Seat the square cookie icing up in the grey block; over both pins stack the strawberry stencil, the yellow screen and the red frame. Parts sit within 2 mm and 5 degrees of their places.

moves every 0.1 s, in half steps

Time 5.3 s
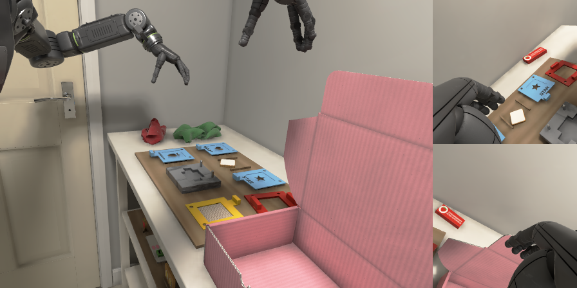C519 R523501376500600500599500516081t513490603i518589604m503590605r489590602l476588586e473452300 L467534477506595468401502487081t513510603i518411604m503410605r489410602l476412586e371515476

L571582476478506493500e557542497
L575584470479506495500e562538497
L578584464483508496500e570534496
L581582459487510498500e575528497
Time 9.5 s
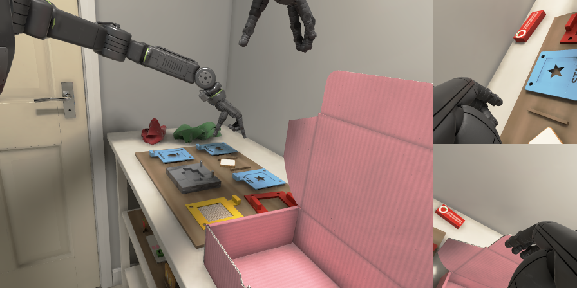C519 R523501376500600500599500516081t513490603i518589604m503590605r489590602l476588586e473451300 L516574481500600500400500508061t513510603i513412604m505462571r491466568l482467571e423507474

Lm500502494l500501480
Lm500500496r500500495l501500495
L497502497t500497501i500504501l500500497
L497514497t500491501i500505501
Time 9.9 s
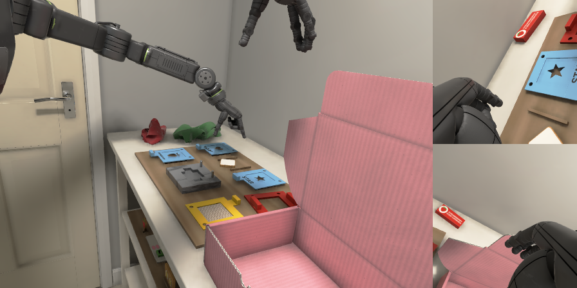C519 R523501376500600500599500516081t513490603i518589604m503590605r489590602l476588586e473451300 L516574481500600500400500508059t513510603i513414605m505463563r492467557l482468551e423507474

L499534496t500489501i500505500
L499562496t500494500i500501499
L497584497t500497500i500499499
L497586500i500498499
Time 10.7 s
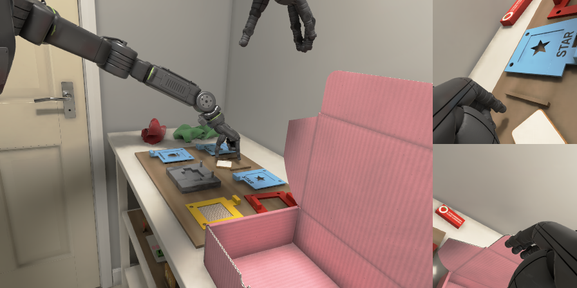C519 R524501376500600500599500516081t513490603i518589604m503590605r489590602l476588586e473451300 L516593481500600500400500508044t513499605i513423607m505463563r492467556l482468550e428518468

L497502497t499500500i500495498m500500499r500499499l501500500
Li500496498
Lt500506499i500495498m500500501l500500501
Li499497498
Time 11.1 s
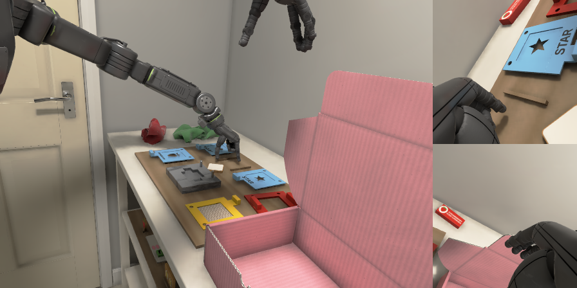C519 R524501376500600500599500516081t513490603i518589604m503590605r489590602l476588586e473451300 L516594481500600500400500508043t512498605i513423607m505463562r492466555l482467550e428518468

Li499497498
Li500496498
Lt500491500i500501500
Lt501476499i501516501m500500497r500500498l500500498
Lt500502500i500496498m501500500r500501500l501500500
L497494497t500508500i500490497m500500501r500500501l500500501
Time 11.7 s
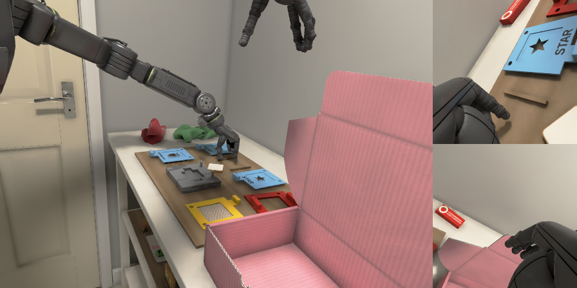C519 R523501376500600500599500516081t513490603i518589604m503590605r489590602l476588586e473451300 L516594481500600500400500508024t513485605i513434608m505463561r492466554l482467549e428518468

L497488497i499489497r500500501l500500501
L497482497i500492498
L496482496
L491488490i500500499
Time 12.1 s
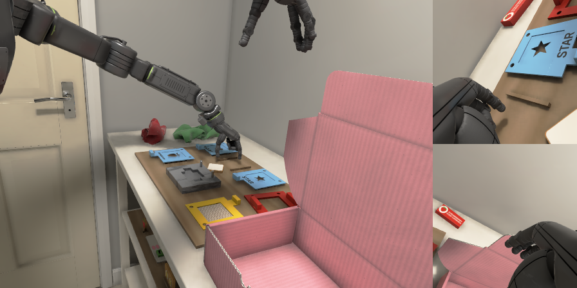C519 R523501376500600500599500516081t513490603i518589604m503590605r489590602l476588586e473451300 L516592481500600500400500508042t513497605i513421606m505463563r492466555l482467550e427517469

L480492478501502501500
L468496464i500503500e475478520
L456496448500504500500t500495500i500503500m500500499e465472527
L450498442t499500500i500501500m501500500
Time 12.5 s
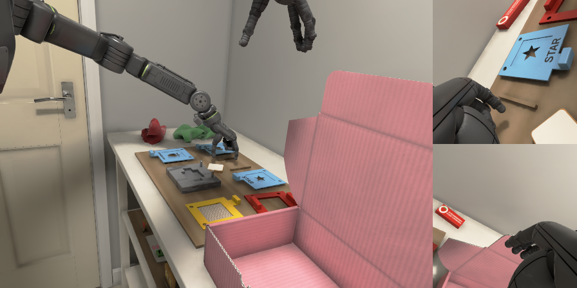C519 R524501376500600500599500516081t513490603i518589604m503590605r489590602l476588586e473451300 L512591477500600501400500509040t513496605i513424606m505463562r492466555l482467550e423514472

L456504448499504501500t500496500i500504500m500500499
L469508463t500502500i500499500m500500501
L483512478500502500500t500502500m499500500
L492512488
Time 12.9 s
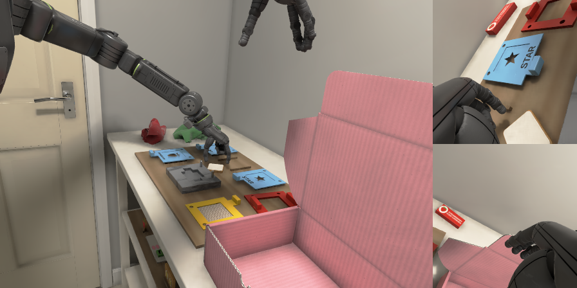C519 R523501375500600500599500516081t513490603i518589604m503590605r489590602l476588586e473452300 L506593470500600500401500510039t513496605i513425606m505463563r492466555l482467550e419512475

L497508494
Lm501500500
hold
hold
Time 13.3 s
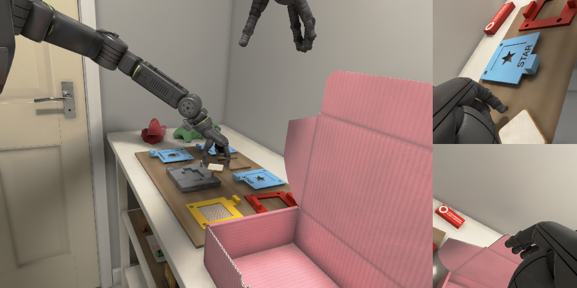C519 R523501376500600500599500516081t513490603i518589604m503590605r489590602l476588586e473451300 L506594470500600500401500511041t513497605i513424606m506463562r492466555l482467550e419512475

L497498497
L497502497
L497506497
L499510499
L499510499
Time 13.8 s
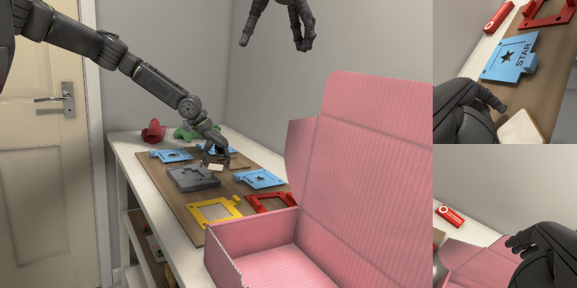C519 R523501376500600500599500516081t513490603i518589604m503590605r489590602l476588586e473451300 L506595470500600500401500511041t513497605i513424606m506463562r492466555l482467550e419513474

L499512499
L497512497
L497512497
L497508497
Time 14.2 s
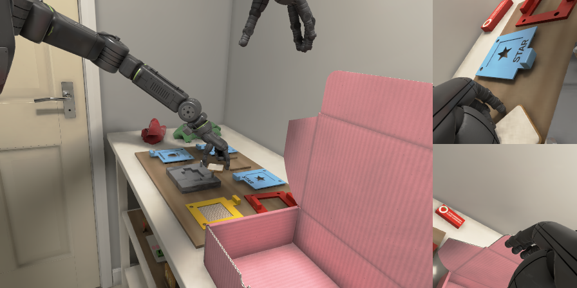C519 R523501376500600500599500516081t513490603i518589604m503590605r489590602l476588586e473451300 L506598470500600500401500511041t513497605i513424606m506463562r492466555l482467550e420514473

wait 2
Lt500499500i500501500
Lt500496500i500504500
hold
Li500504500
Lt500496500i500505500
hold
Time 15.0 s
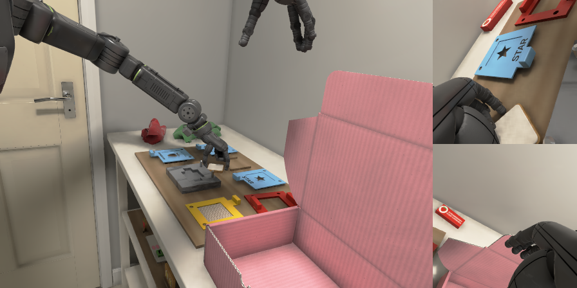C519 R523501375500600500599500516081t513490603i518589604m503590605r489590602l476588586e473452300 L506598470500600500401500511036t512494605i512427605m506463562r492466555l482467550e420515473

Lt500496500i500505500
Li500505500
Lt500496500i500505500
Li500505500
Li501504500
Lt501492500i501509500m500500497r500500498l500500498
Lt501491500l501500498
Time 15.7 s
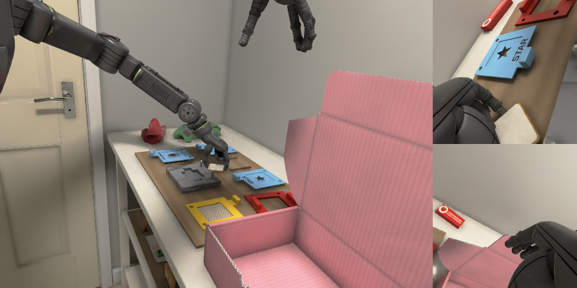C519 R523501375500600500599500516081t513490603i518589604m503590605r489590602l476588586e473452300 L506598470500600500401500511032t513491605i512430605m506463561r492466554l482467549e420515473

L497494497t501491499i501510499r500500497l501500498
L497484497m500500497l501500498
L497464497t500491499r500500498
L497444497m500500497r500500498l500500498
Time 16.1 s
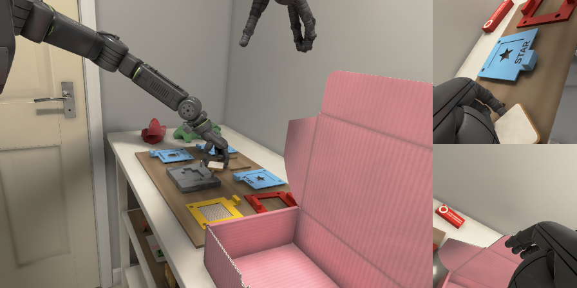C519 R524501376500600500599500516081t513490603i518589604m503590605r489590602l476588586e473452300 L506595470500600500401500511032t513492604i513431605m506463557r492466552l483467547e419514474

L499436496
L499440496499502501500m500500497r500500498l500500498
L499454496
L497472494m500500498r500500498l500499498
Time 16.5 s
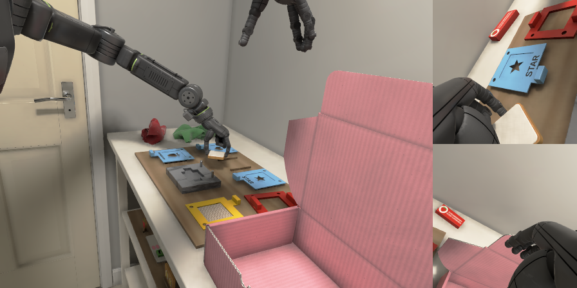C519 R523501375500600500599500516081t513490603i518589604m503590605r489590602l476588586e473451300 L506586469500600500401500511032t512491604i513431605m506463554r492466550l482467545e417509476

L493486490500510500500
L485494484500520500500m500499499r500499498
L476498471500534500500
L468498459500548500500
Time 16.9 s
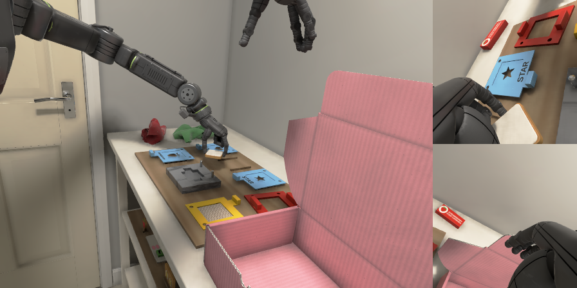C519 R524501376500600500599500516081t513490603i518589604m503590605r489590602l476588586e473451300 L504585467499600500403499525032t512491604i513431605m506462553r492466548l482466544e415509477

L461498449500560500500
L456498443499568499500
L453498440499572499500e494506500
L451498440499572499500
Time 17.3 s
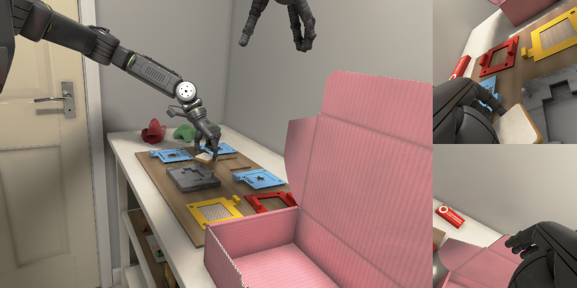C519 R523501376500600500599500516081t513490603i518589604m503590605r489590602l476588586e473451300 L497585457500600500420500560032t512491604i513431605m506462553r492466548l482466544e412510478

L455498441499570501500
L459498446499564501500
L467498457499552501500
L473498468500540500500
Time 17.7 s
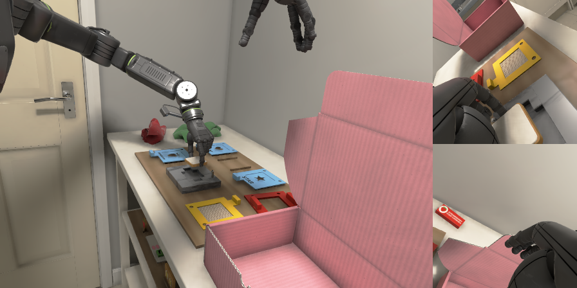C519 R524501375500600500599500516081t513490603i518589604m503590605r489590602l476588586e473451300 L490585449500600500447500585032t512491604i513431605m506462553r492466548l482466544e412511477

L483500478500524500500
L491504487500512500500
L495516494
L497528497
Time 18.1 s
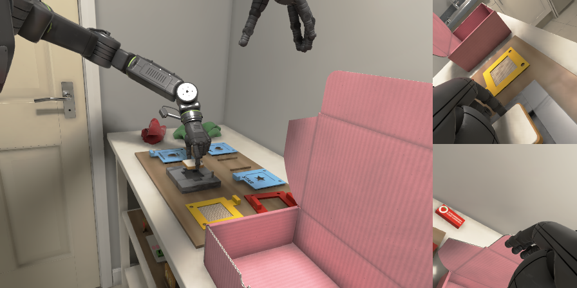C519 R523501376500600500599500516081t513490603i518589604m503590605r489590602l476588586e473451300 L489587447500600500454500589032t512491604i513431605m506462553r492466548l482466544e413512477

L497530497
L499526499
L499514499
hold
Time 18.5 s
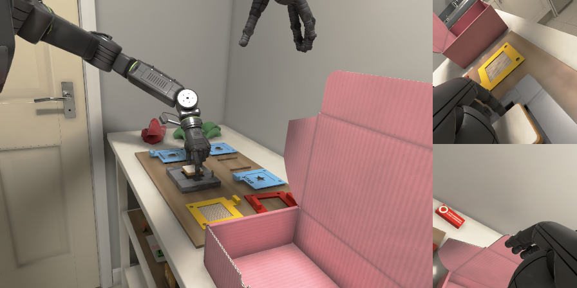C519 R524501376500600500599500516081t513490603i518589604m503590605r489590602l476588586e473451300 L489591447500600500454500589032t512491604i513431605m506462553r492466548l482466544e414514476

hold
hold
L497500497t502490500r499499499l500499499
L500502497499500501500
L500504497
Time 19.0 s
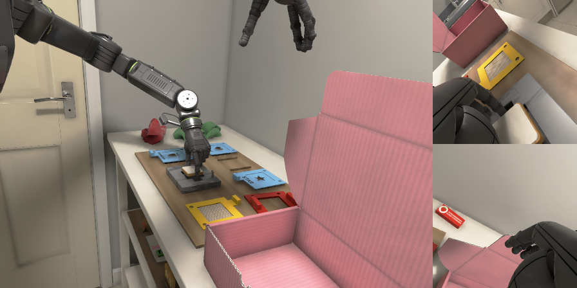C519 R523501375500600500599500516081t513490603i518589604m503590605r489590602l476588586e473451300 L489592447500600499454501589032t514491605i513431605m506462553r491465547l482465543e414515475

hold
L499504499
L499506499t499491499r500499500
L499510499
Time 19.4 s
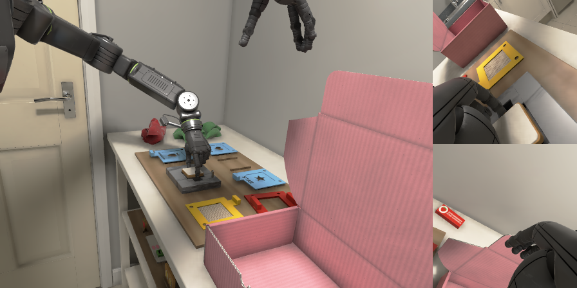C519 R523501376500600500599500516081t513490603i518589604m503590605r489590602l476588586e473451300 L489593447499600499454501589032t513491605i513431605m506462553r491464547l482465543e415515475

L497510497
L497512497
L497512497
L499510499
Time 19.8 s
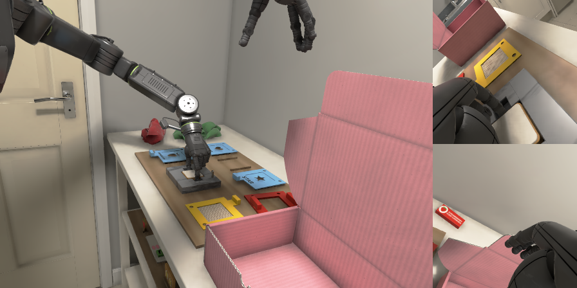C519 R523501376500600500599500516081t513490603i518589604m503590605r489590602l476588586e473451300 L489595447499600499454501589032t513491605i513431605m506462553r491464547l482465543e415517474

hold
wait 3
L497498497t500495500i500505500
L497498497499500499500t500499500i500501500
Lt500501500i500499500
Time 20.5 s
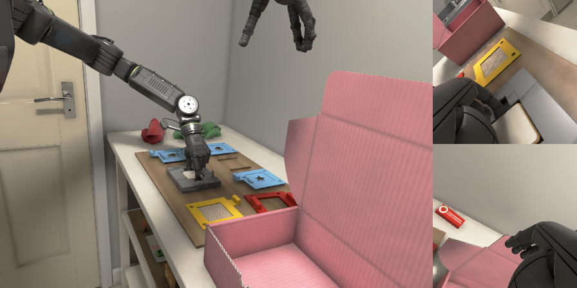C519 R524501376500600500599500516081t513490603i518589604m503590605r489590602l476588586e473451300 L489596447500600499454501589033t513492604i512430605m506462553r491464547l482465543e415517474

L499496499t500502500i500499500
L499490499t500503500i500498500
L499482499t500503500i500498500
L497462497t500503500i500496500e498476510
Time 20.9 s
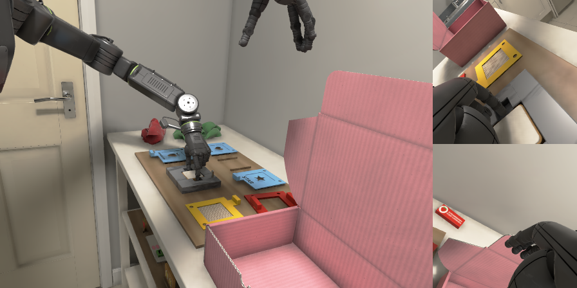C519 R523501376500600500599500516081t513490603i518589604m503590605r489590602l476588586e473451300 L489594447500600498454501589037t512495604i512428605m506462553r491464547l482465543e415516475

L497442497m500501504r500500501l500501501
L497428497m500500505r500502505l500502505
L497428497m500500505r500501504l500501503
L499442499m500500505r500502504l501502503
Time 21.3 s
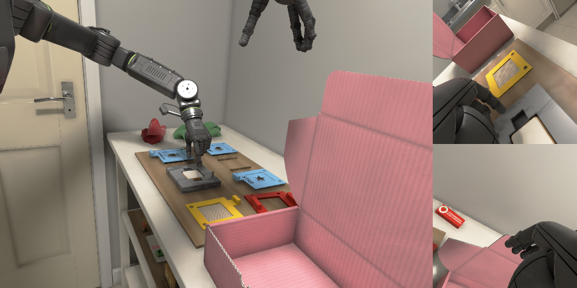C519 R523501375500600500599500516081t513490603i518589604m503590605r489590602l476588586e473451300 L489583447500600499454501589040t513497604i512425605m506463558r491465551l481467546e413511477

L499460499r500502503l501501502
L499478499m500501503r500501503l501501502
hold
Ll500500501
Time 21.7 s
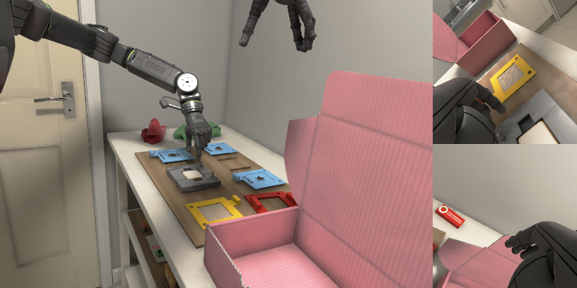C519 R524501376500600500599500516081t513490603i518589604m503590605r489590602l476588586e473451300 L489579447500600498454501589040t513497604i512425605m506464562r491467554l482468549e412509478

L497496497r500500501
Ll500500501
Lr500499501
hold
Lt500501500i501498500m499500503r500500501
Lt500505500i502493500m499497517r500501512l501501503
